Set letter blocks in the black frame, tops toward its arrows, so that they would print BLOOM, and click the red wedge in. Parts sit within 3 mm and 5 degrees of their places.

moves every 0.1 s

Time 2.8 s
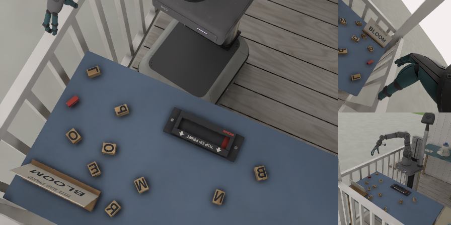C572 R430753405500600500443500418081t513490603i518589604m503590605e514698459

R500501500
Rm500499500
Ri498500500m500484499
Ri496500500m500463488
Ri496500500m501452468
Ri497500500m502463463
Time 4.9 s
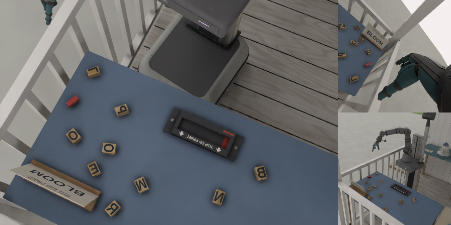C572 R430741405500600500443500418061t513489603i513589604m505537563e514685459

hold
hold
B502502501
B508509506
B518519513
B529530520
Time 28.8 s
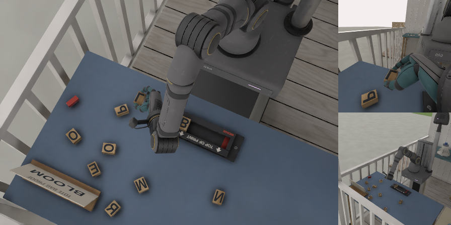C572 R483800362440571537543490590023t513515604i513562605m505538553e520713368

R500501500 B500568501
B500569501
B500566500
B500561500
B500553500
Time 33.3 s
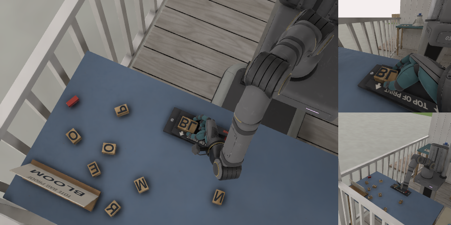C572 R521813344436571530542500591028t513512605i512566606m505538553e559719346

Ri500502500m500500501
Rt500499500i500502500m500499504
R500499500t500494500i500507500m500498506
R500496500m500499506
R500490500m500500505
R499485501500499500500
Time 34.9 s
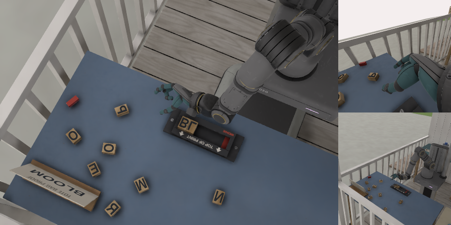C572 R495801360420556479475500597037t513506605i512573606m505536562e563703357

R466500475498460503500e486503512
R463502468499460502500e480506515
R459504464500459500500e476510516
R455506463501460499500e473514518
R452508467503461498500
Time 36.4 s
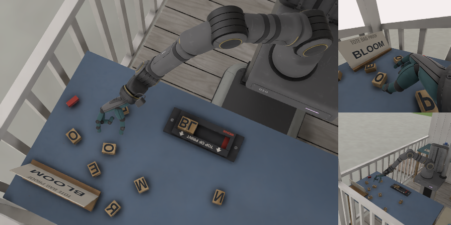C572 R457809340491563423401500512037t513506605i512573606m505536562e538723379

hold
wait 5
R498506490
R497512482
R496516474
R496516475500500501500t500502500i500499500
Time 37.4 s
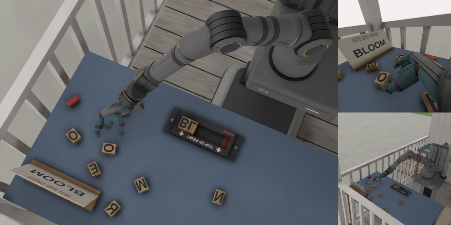C572 R456812335491563423401500512037t513506605i512573606m505536562e537726377

R497513479t500505500i500497500
R499511483
R499507489t500504500i500497500
R499505493t500504500i500497500
Rt500504500i500497500
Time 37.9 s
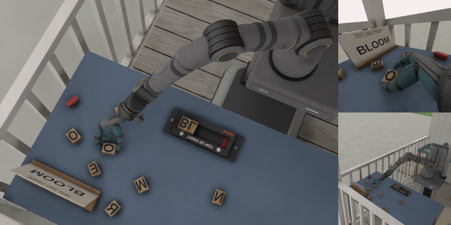C572 R455815329491563423401500512030t513510605i512570606m505536562e536730374

R500502498i500496500
Rt500504500i500495500
Rt500504500i500494500
Rt500504500i500494500
Rt500502499i501497499
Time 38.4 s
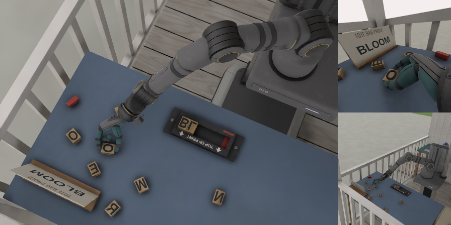C572 R455816328491563423401500512023t513514605i512564606m505536562e536731374

Rt500506499i501493499m500500499
Rt500510498i501489498m500500497
R500500500t501511498
R500497500t501512498i501489498m500500497
R500491500m500500497
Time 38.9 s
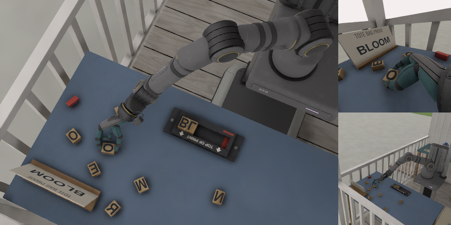C572 R455815328491563423401500512022t513515604i512563605m505537559e536730374

R500483500
R503480499500501500500m500500497
R507482498499504500500
R515486498497509501500
R523487498496514501500m500500498
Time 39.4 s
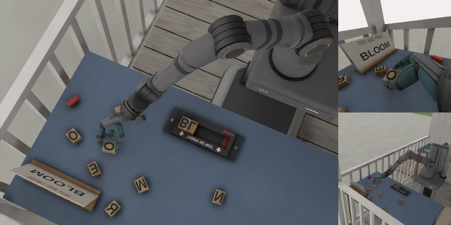C572 R456809328487562422401500516022t513515604i513563605m506537556e539724373

R532487501495519502500
R540486506495524503500
R546487514494528504500m500501498
R551488522494532505500
R553489531495536506500
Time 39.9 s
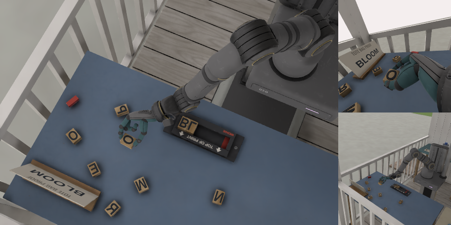C572 R474802332455553428414498552023t513515604i513563605m506538553e551711363

R554491538497539506500
R551492543499541505500
R548495543500542504500
R545497539502542502500
R543500531503542500500
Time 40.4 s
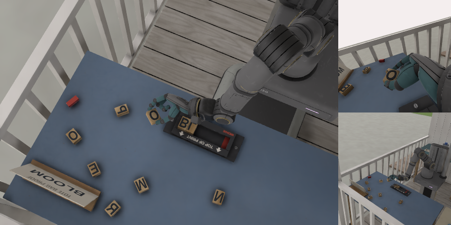C572 R493798350420549465457494590023t513515604i513563605m506538552e563705355

R542503520503542497500
R543505507503542495500
R547509491503542493500
R552512476502542491500
R553514466501538490500
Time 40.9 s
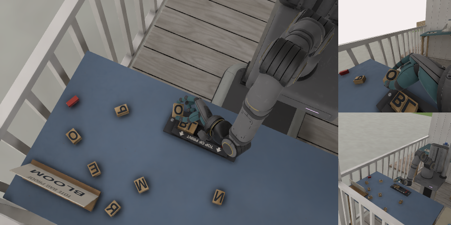C572 R510800353417554512508491599023t513515604i513563605m506538552e565709349

R550515463500532490500
R540514468499524492500
R529512476499516495500
R517509484499510497500
R510506491
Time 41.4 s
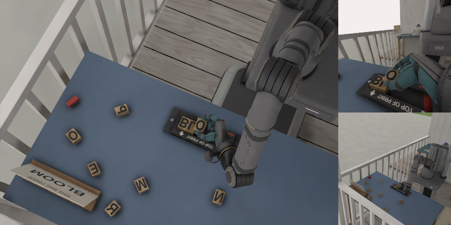C572 R527805342432563538541489591023t513515604i513563605m506538552e564718343

R504504495
R501502497500501500500
R500502499
hold
hold
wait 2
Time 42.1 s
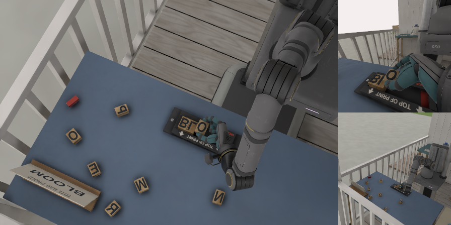C572 R528806341433563539542489590023t513515604i513563605m506538552e564719342

hold
R500510498502499499500
R499518497504498498500
R499520497505498497500
R499516498
R499509497501500499500
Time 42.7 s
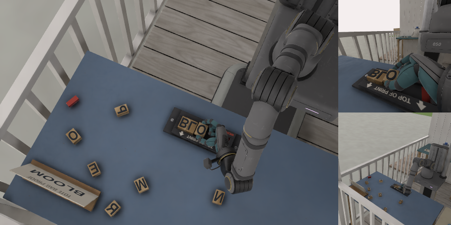C572 R528811340434563541540484590023t513515604i513563605m506538552e563725339

R498505496498500501500
R499503498494500503500
R500504501489500505500
R501505504488500505500
R501505505489500504500
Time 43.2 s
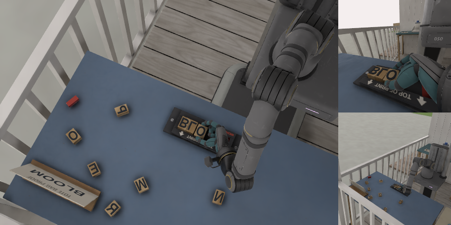C572 R527813340431563535541494591022t513516604i513563605m506538552e563723340

R500504504493500503500
R498503503t502511499i501488498
hold
hold
hold
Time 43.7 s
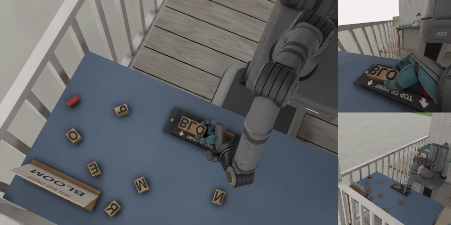C572 R527814341429564531541500591023t513515605i512563605m506538552e563721341

Rt501509499i501491499
Rt500503500i500497500
Rt500499500i500501500
Rt500499500i500501500
Rt500498500i500502500
Rt500498500i500502500
hold
Rm500499502
R500500500t500498500i501502500m500500505
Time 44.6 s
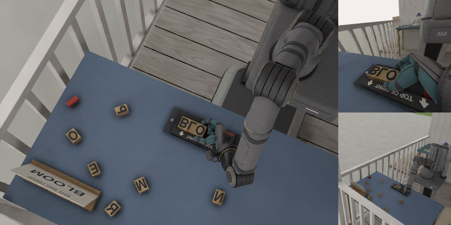C572 R527814341430564531541500591027t513512605i512566606m506537553e563721341

R500498500t500493500i501507500m500500505
R500495500m500500505
R500490500m500500505
R498485500
R490482501500497500500m500500503
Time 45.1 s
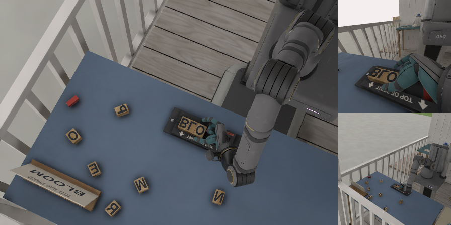C572 R527811341430564531541500591037t513506605i513573606m506537561e564718342

R479482502500493500500
R463482503500486499500
R449482504500481499500
R437482505500477499500t500501500
R429484506500474499500
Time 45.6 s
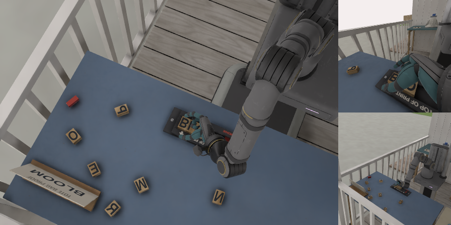C572 R511803341426564518523500597037t513505605i513573606m506537562e563712348

R424488506500472499500
R422491506500472499500
R421496506500472500500
R421499506500471500500
R421503506500471499500
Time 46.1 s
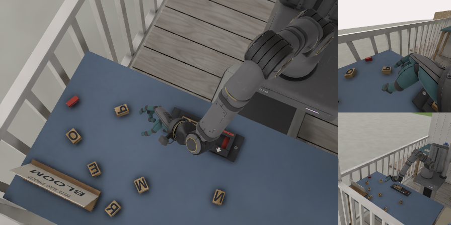C572 R479799343425565488484500599037t513506605i513573606m506537562e558710355

R421506507501471499500
R421511506501471499500
R423515506500472499500
R431517505500475499500
R443518505500479499500
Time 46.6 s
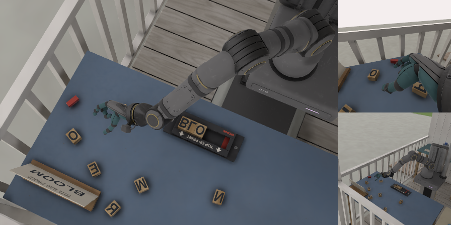C572 R448803345437567461447500585037t513506605i513573606m506537562e546720361

R459516504500484500500
R472514502500489500500
R483510501499493500500
R491507500
R496504500
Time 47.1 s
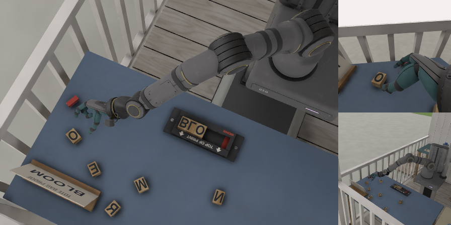C572 R436808346444568452434500575037t513506605i513573606m506537562e540729365

hold
hold
hold
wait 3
R493507494
R486513489
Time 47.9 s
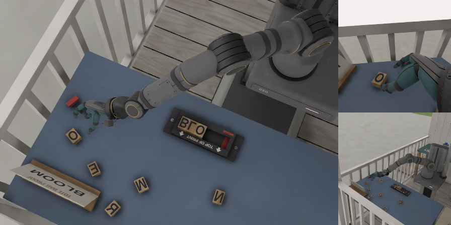C572 R435809345444567451434500575037t513506605i513573606m506537562e539730365

R481518484
R481517484500500501500t500501500i500498500
R485514486t500503500i500496500
R488512489
R492508494t500503500i500496500
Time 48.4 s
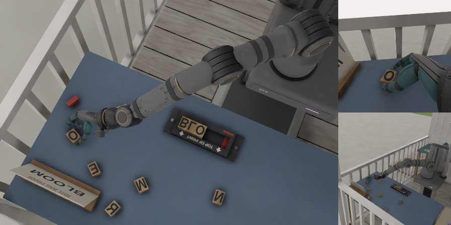C572 R428815339444567451434500575033t513508605i513570606m506537562e537745364

R495505496t500503500i500496500
Ri500496500
R499502499t500503500i500495500
Rt500504500i500495500
R499501500i500495500
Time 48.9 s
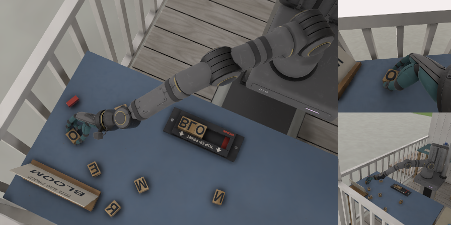C572 R427816339444567451434500575026t513512605i513563606m506537562e536748365

Rt500504500i500494500
Rt500502499i500497499
Rt500507499i500494499m500500499
Rt500511498i501490498m500500497
R500500500t500512499
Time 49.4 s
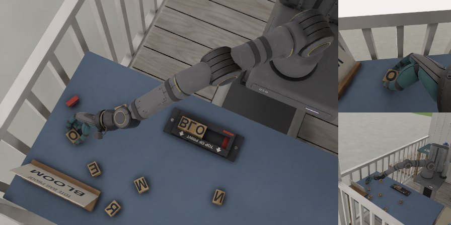C572 R427816339444567451434500575024t513513604i513561605m506537560e536748365

R500497500t500512498i501488497m500500497
R500491500t501512498m500500497
R500483500
R505479499500502500500i502489498m500500497
R514478499501504500500
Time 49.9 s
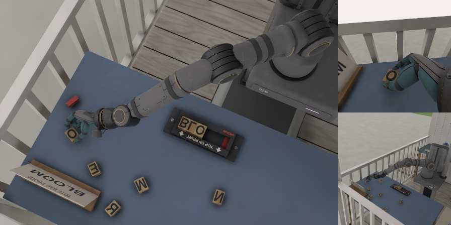C572 R427810339443567452435500576023t513513604i513561605m506537556e536744365

R530479498501509500500
R546479498501514501500m500500498
R561478498501518501500
R572479498502522501500
R579482498502524500500m500501498
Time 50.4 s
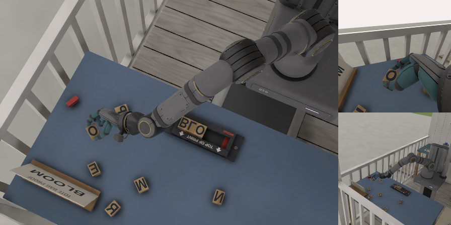C572 R445802338435566464450498586023t513514604i513561605m506537554e546724357

R582486497503525500500
R583489497503525500500
R583492497503526500500
R583496497503526500500
R583500497503526500500
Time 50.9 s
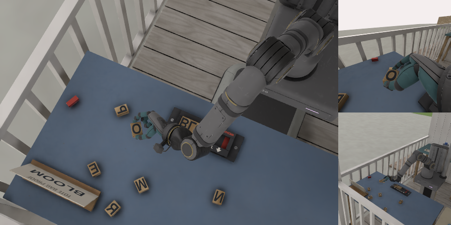C572 R478797338426566491483495598024t513514604i513561605m506538552e559712352

R583503497503526499500
R582506497503526499500
R582509497503526499500
R581514497503526499500
R576516497502525499500
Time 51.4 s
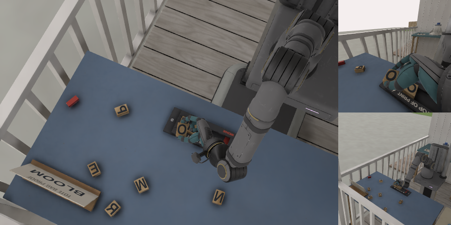C572 R516799337429566522522491597024t513514604i513561605m506538552e567711345

R566518497502522499500
R551518498502517499500
R536516499501512499500
R523513499501508499500
R513509499
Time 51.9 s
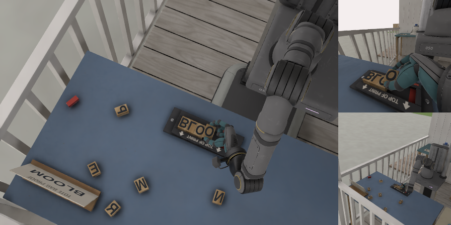C572 R534805337435566537541489590024t513514604i513561605m506538552e569717340

hold
R502503500
hold
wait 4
Rt502512499
hold
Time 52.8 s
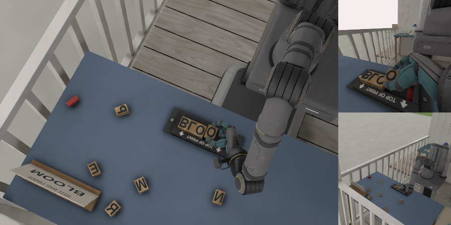C572 R535806337436567538542489590024t513514604i513561605m506538552e569718340

hold
R500510500502502498500
R500518500503502497500
R499521500504502497500
R499516499
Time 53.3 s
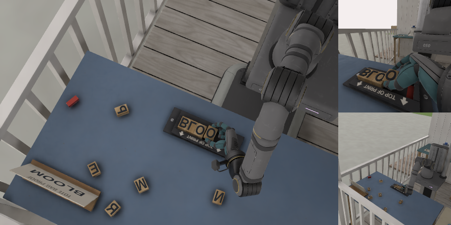C572 R535809337438567541543486589024t514514605i513561605m506538552e568722338

R499509498
R499505496498500500500
R499504498493500503500
R500504501489500505500
R501505504488500506500
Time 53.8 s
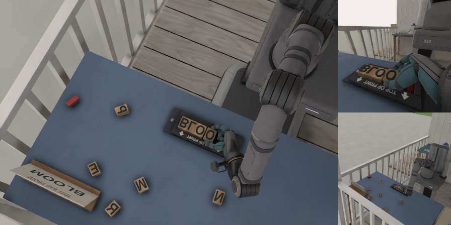C572 R535813336437567538544490589023t513514605i513562605m506538552e567722338

R501505504490500505500
R500504504493500503500
R498503503
hold
hold
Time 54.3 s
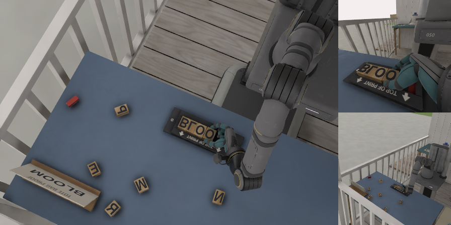C572 R534814337434568531544501590023t514514605i513562605m506538552e568719339

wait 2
Rt500506499i500494499
Rt500501500i500501500
Rt500499500
Rt500499500i500502500
Rt500498500i500502500
